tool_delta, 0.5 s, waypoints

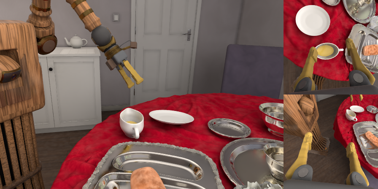R -441 79 386, 29 58 76, 86 20 -47, 100. L -23 229 796, 60 79 -14, 35 -42 -83, 84. Camera 438, 1 33 94, 100 -3 0

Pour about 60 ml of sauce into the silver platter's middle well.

R501500500500500500500 L462531539532500462487
